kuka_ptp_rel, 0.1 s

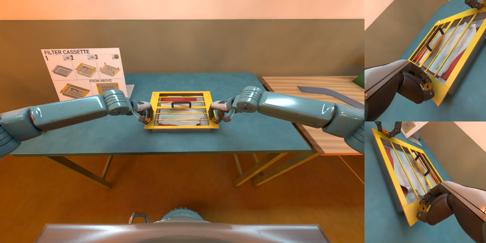R joints 81 46 -90 101 56 -49 36, 540 -163 58, -1 0 -100, 87 49 -1, 17, tips 15 30 124, 24 62 125, 7 62 125. L joints 78 46 -88 104 47 -56 51, 538 174 57, 0 0 -100, -95 31 0, 16, tips 16 -29 124, 25 -61 125, 6 -60 125. Torso joints 329. Base. Head 0 50. Camera 138 0 520, 64 0 -77, 0 -100 0

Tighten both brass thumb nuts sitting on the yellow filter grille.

R: PTP_REL {A1 -0.85, A2 -1.60, A3 0.95, A4 1.03, A5 -4.27, A6 -6.43, A7 9.70}
R: GRIP(2.4)
L: PTP_REL {A1 2.11, A2 0.33, A3 -2.38, A4 -2.37, A5 8.85, A6 4.49, A7 -13.16}
L: GRIP(1.2)
